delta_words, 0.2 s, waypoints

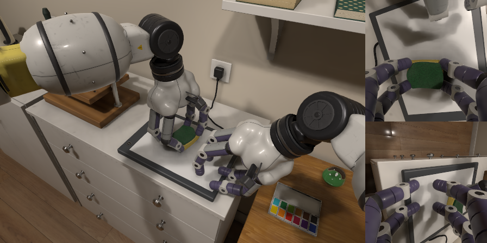R 94 529 396, -50 82 29, -70 -57 42, 29, tips 29 -27 234, 29 27 234, -29 27 234, -29 -28 234. L 8 531 541, 17 98 4, -70 15 -69, 61, tips 30 41 235, 29 -45 235, -29 -47 235, -29 45 235. Camera 585, 1 66 75, 100 -1 0

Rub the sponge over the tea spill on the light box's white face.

R down 5 tipright 1 open 8t500492502i500501500m500501500r500499501 L left 16 down 2 near 2 tipaway 0 close 16t500497499i500504499m500504499r500497499
